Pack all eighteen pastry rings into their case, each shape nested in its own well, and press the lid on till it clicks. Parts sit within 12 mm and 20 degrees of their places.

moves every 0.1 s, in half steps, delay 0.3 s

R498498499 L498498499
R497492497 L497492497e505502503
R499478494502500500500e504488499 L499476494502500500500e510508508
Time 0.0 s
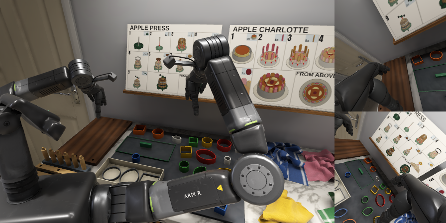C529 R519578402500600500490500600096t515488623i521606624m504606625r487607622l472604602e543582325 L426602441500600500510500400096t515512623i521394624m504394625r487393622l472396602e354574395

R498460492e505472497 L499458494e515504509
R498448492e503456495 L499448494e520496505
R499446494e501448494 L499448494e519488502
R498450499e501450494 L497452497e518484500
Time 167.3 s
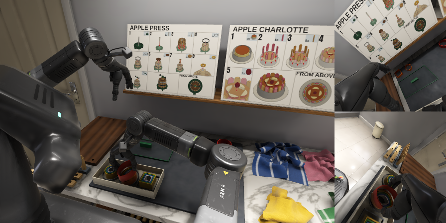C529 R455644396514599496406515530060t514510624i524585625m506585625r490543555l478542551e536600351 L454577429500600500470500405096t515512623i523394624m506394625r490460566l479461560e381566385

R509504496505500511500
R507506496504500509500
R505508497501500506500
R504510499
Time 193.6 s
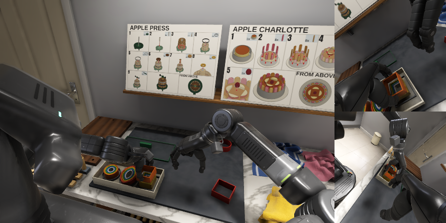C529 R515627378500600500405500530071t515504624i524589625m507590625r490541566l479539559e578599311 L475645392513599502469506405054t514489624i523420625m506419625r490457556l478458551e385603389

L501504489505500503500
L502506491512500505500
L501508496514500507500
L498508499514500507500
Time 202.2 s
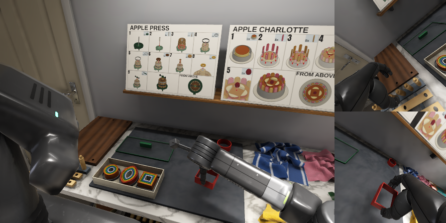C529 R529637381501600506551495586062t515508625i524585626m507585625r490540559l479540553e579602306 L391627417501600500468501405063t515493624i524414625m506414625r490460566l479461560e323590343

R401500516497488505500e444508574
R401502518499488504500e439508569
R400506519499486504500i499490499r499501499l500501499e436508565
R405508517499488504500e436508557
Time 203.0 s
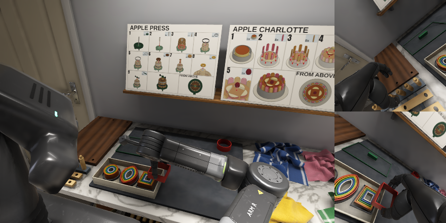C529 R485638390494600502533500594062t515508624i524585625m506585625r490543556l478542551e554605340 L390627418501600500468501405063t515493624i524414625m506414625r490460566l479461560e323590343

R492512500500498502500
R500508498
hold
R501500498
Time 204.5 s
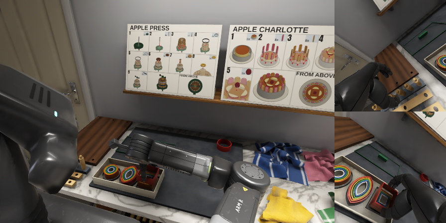C529 R478644391492600501531502595062t515508624i524585625m506585625r490543556l478542551e549609342 L391627418501600500468501405063t515493624i524414625m506414625r490460566l479461560e323590343

R497506497504500493500
R499508496
R503510495
R503510497
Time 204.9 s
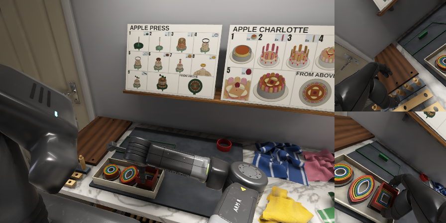C529 R477645391496600503531499595062t515508624i524585625m506585625r490543556l478542551e547609343 L391627418501600500468501405063t515493624i524414625m506414625r490460566l479461560e323590343

R502510500
R502510500
R504506499
R508502500
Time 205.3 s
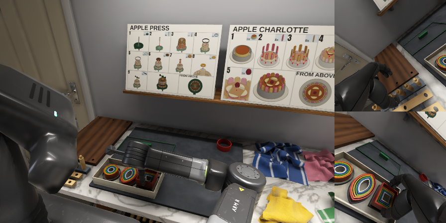C529 R477648390496600503530498595062t515508624i524585625m506585625r490543556l478542551e547611343 L391627417501600500468501405063t515493624i524414625m506414625r490460566l479461560e323590343

R506502501503500497500
R501504498504500493500
R497504497504500493500
R495506497502500493500
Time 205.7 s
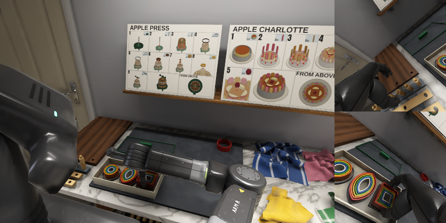C529 R478649391497600503531498595062t515508624i524585625m506585625r490543556l478542551e548611342 L391627418501600500468501405063t515493624i524414625m506414625r490460566l479461560e323590343

R497506497
R501506496
Rt500519499i499491500
R501500498
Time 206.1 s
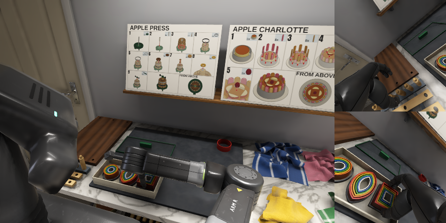C529 R477650390501600506530494595062t515508624i524585625m506585625r490543556l478542551e546611343 L391627418501600500468501405063t515493624i524414625m506414625r490460566l479461560e323590343

hold
hold
R502500500t500514499i500493500m500494499
Rt500505500i500498500m500498500
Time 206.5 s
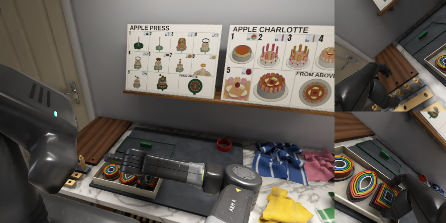C529 R477651390502600506530494595062t514508625i523585625m506585625r490543556l478542551e546612343 L391627417501600500468501405063t515493624i524414625m506414625r490460566l479461560e323590343

R501502498t500499500i500501500m500501500
Rt500499500i500501500m500501500
Rt500499500i500502500m500502500
R501498498t500498500i500502500m500502500
R501484498t500497500i500503500m500502500
R502470500t500498500m500502500e499480506
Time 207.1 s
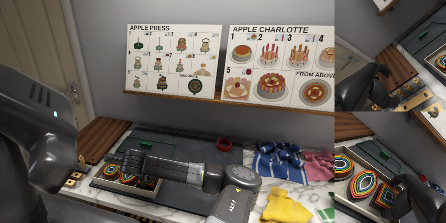C529 R477652390502600506530494595066t514506624i524587625m506587625r490543556l478542551e546612343 L391627417501600500468501405063t515493624i524414625m506414625r490460566l479461560e323590343

R504458501t501499500r500498503l500499501e502472508
R512450505t501500500r500498506l501498505
R529454516500502500500r500499504l501497505
R550462529500504500500r500500503l501498505
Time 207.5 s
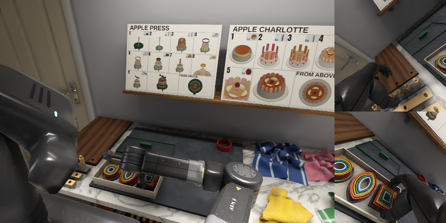C529 R477648390502600506530494595071t514503624i524589625m506589625r490543556l478542551e546610344 L391627418501600500468501405063t515493624i524414625m506414625r490460566l479461560e323590343

R575474543500506500500r500500502l500500503
R591482552500508500500l500501503
R596488557502508500500r500500502l500500502e544484469
R596488557502508500500r500500502
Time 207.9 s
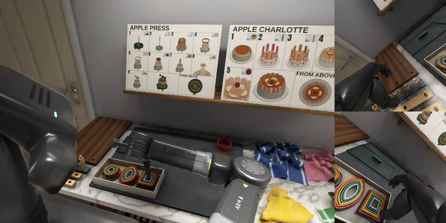C529 R485640395502600506532494595071t515504625i524589625m506589625r490541562l479539556e549605343 L390627417501600500468501405063t515493624i524414625m506414625r490460566l479461560e323591343

R594490557502508500500r500500502l501500501
R596492557502508501500r500500502l501500501
R598494556502508500500
R596496557502508500500
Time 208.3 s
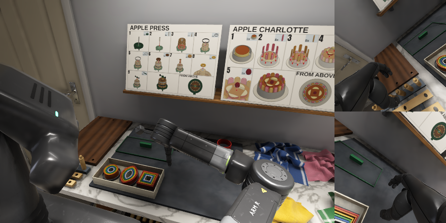C529 R505637407503600506538494592071t515504625i524589625m506589625r490541564l478539559e558602336 L391627418501600500468501405063t515493624i524414625m506414625r490460566l479461560e323590343

R596498557502508500500e509488494
R596502557502510500500
R596504557502510500500
R594506557502508500500
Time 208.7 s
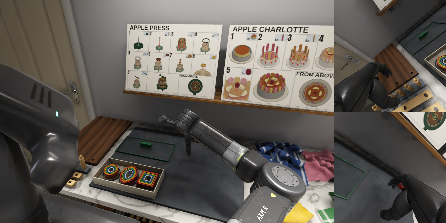C529 R528637422503600506543494590071t515504625i524589625m506589625r490541566l479539560e563600333 L391627418501600500468501405063t515493624i524414625m506414625r490460566l479461560e323590343

R596508557502508500500
R592510556502508500500
R584512549502508500500
R568514541502506500500
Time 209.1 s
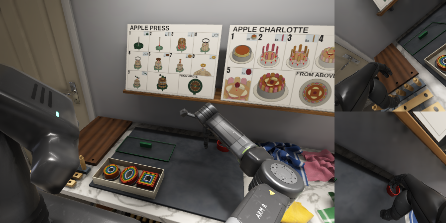C529 R548638434503600506549494587071t515504625i524589625m506589625r490541566l479539560e560600335 L391627418501600500468501405063t515493624i524414625m506414625r490460566l479461560e323591343

R546518528
R527520516501502498500
R514518507
R506512501
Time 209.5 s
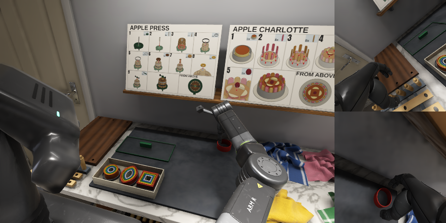C529 R562641443503600505553494585071t515504625i524589625m506589625r490541566l479539560e555600339 L391627418501600500468501405063t515493624i524414625m506414625r490460566l479461560e323590343

R500506498
R500504498
hold
hold
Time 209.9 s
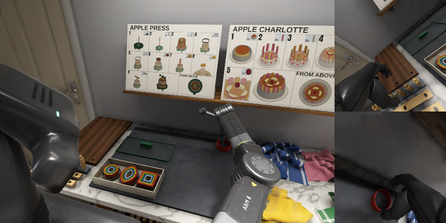C529 R565645444504600506553493584071t515504625i524589625m506589625r490541566l479539560e552601341 L391627418501600500468501405063t515493624i524414625m506414625r490460566l479461560e323590343

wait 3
R499498496
hold
R501498496
hold
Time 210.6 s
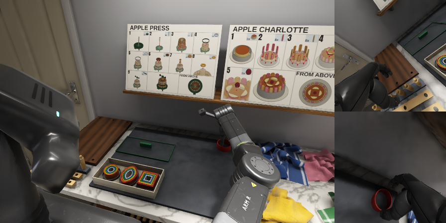C529 R565645445504600506553493584071t515504625i524589625m506589625r490541566l479539560e552601341 L391627418501600500468501405063t515493624i524414625m506414625r490460566l479461560e323590343

hold
R501510498
R503522495
R503530495
R501526498
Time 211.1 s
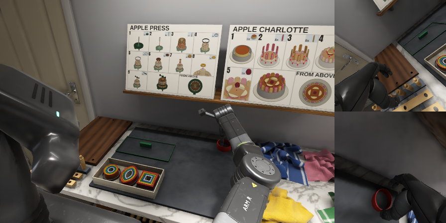C529 R565645444504600506553493584071t515504625i524589625m506589625r490541566l479539560e552601341 L391627418501600500468501405063t515493624i524414625m506414625r490460566l479461560e323590343

R500518498
R501508498
hold
R501498498
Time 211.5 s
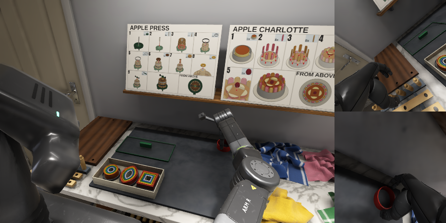C529 R565652444504600506553493584071t515504625i524589625m506589625r490541566l479539560e552605341 L391627418501600500468501405063t515493624i524414625m506414625r490460566l479461560e323591343

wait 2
Rt500504500i500495500m500495500
R500500498
Rt500504500i500495500m500495500
R501500498t500504500i500495500m500495500
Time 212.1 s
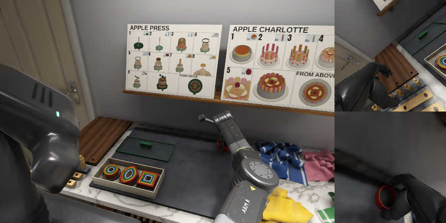C529 R565652444504600506553493584069t515504625i524588625m506588625r490541566l479539560e552605341 L391627418501600500468501405063t515493624i524414625m506414625r490460566l479461560e323590343

Rt500502500i500499500m500499500
R501496498t501509500i500497500m500497499r500500499l500500498
R501482498t501516499i499494500m500494499r500500497e502486501
R501466498t501518499i499492500m500492499l501500497e506476499
R499448496t501518499i499490500m500490499r500500497
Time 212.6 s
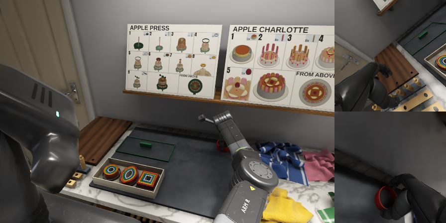C529 R565653444504600506553493584063t515507624i524584625m506584625r490541565l479539559e552605341 L391627418501600500468501405063t515493624i524414625m506414625r490460566l479461560e323590343

R490442492i499490499r500500497l501501497
R470446487500494502500t500518498
R448458482498490500500r500500497l500500498
R423472473496486501500l500500498
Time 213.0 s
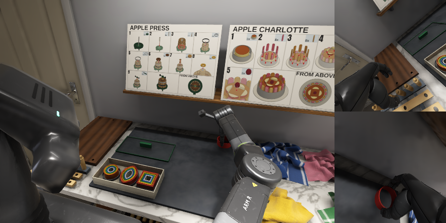C529 R564643444504600506553493584060t515508625i524584626m506583625r490540562l479540556e553600341 L391627418501600500468501405063t515493624i524414625m506414625r490460566l479461560e323590343

R406480468496484501500r500501497l500500498
R399486465496482501500
R399488465496482501500r500501498l500501498
R397488466497482503500e497494503
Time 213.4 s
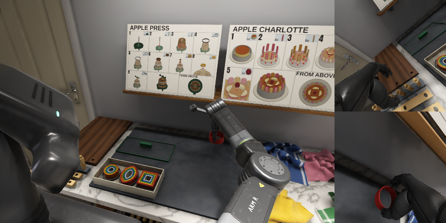C529 R548637439503600505545494589060t515508624i524583625m506583625r490541559l479540553e557599338 L391627418501600500468501405063t515493624i524414625m506414625r490460566l479461560e323590343

R395488466497480503500
R397490466496480501500r500501499l500501499
R394494464494482501500
R397494466494482501500
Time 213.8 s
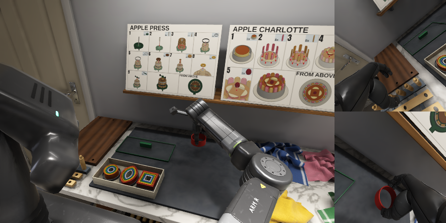C529 R526634432502600503533496594060t515508624i524583625m506583625r490541557l478541551e556598338 L391627418501600500468501405063t515493624i524414625m506414625r490460566l479461560e323590343

R397496466496480501500
R399498465496482501500e468496522
R399498465496482501500e463492526
R397500466496482499500
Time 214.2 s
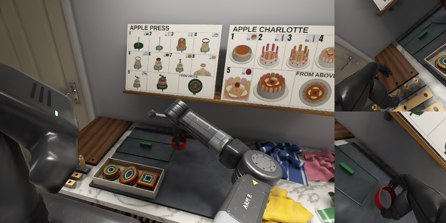C529 R504634425502600500519499598060t515508624i524583625m506583625r490542556l478542551e551599342 L391627418501600500468501405063t515493624i524414625m506414625r490460566l479461560e323590343

R397502466496482499500
R397504466496482501500
R397506466496480501500
R399508465498480499500e442498525
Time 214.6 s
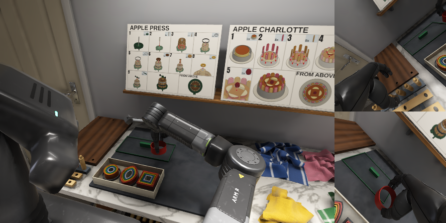C529 R484634419502600498508502600060t515508624i524583625m506583625r490542556l478542551e545598346 L391627418501600500468501405063t515493624i524414625m506414625r490460566l479461560e323590343

R399508465498482499500
R397508466498482500500t502519498r499501500
R399510465496482501500e431488521
R412510470498484500500e440466517
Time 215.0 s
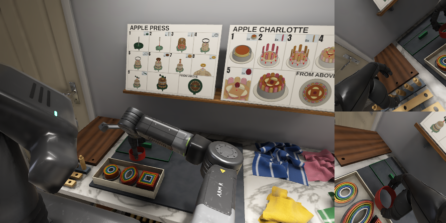C529 R462636412504600496494504600060t515508624i524583625m506583625r490542556l478542551e534599352 L391627418501600500468501405063t515493624i524414625m506414625r490460566l479461560e323590343

R430510476498488500500e450458512
R454510482498492500500e465476507
R474512488500494500500
R493510496
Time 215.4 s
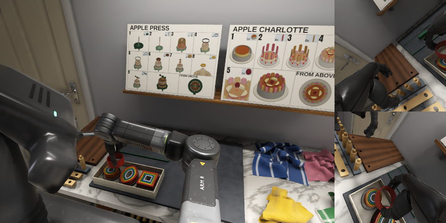C529 R440639405505600494481507598060t515508624i524583625m506583625r489543556l478542551e518593356 L390627418501600500468501405063t515493624i524414625m506414625r490460566l479461560e323590343

R500508498
R501504498
R501500498
hold
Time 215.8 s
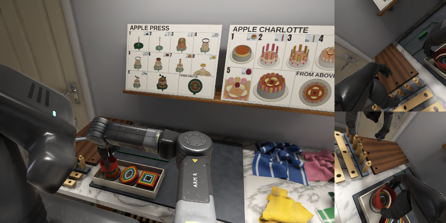C529 R437642404505600494478507597060t515508624i524583625m506583625r489543556l478542551e516593357 L391627418501600500468501405063t515493624i524414625m506414625r490460566l479461560e323590343

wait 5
R504498499
Rt500519498
R501498498
hold
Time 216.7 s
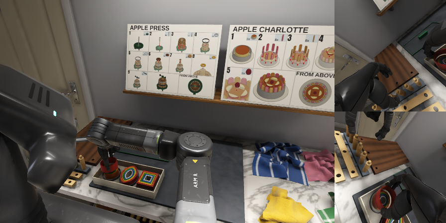C529 R437642404505600494478507597060t515508624i524583625m506583625r489543556l478542551e516594357 L391627418501600500468501405063t515493624i524414625m506414625r490460566l479461560e323590343

hold
R504502499500500498500
R506506501499500496500
R504508499
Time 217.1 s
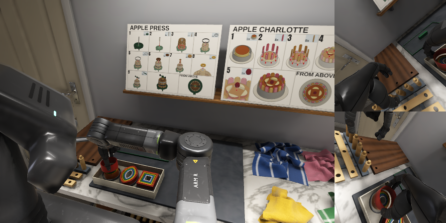C529 R437642404505600494478507597060t515508624i524583625m506583625r489543556l478542551e516594357 L391627418501600500468501405063t515493624i524414625m506414625r490460566l479461560e323590343

R501508498
R503506495
R506502492
R506502490507500502500
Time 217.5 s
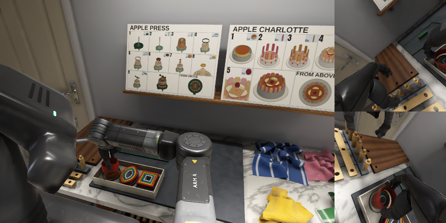C529 R438644404507600493478508597060t515508624i524583625m506583625r489543556l478542551e515595357 L391627418501600500468501405063t515493624i524414625m506414625r490460566l479461560e323590343

R506506490512500505500
R504508491510500506500
R503508495
R501508496
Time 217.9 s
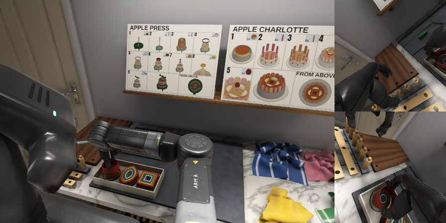C529 R438645404506600495478506597060t515508624i524583625m506583625r489543556l478542551e517595356 L391627418501600500468501405063t515493624i524414625m506414625r490460566l479461560e323590343

R499510496
R499510496
R502508500
R500504502
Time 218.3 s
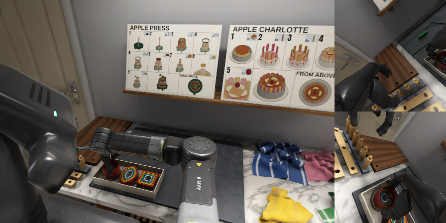C529 R438647403504600499478501598060t515508624i524583625m506583625r489543556l478542551e519598356 L391627418501600500468501405063t515493624i524414625m506414625r490460566l479461560e323590343

R500502502502500501500
R500502498507500502500
R503504495509500504500
R505506495510500506500
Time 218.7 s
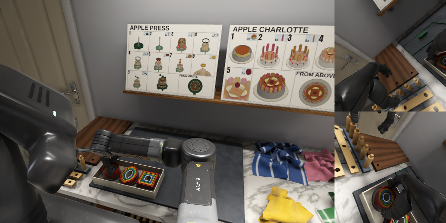C529 R438649403504600499478502598060t515508624i524583625m506583625r489543556l478542551e519599356 L391627418501600500468501405063t515493624i524414625m506414625r490460566l479461560e323590343

R505508495507500504500
R505510497
R502498500
hold
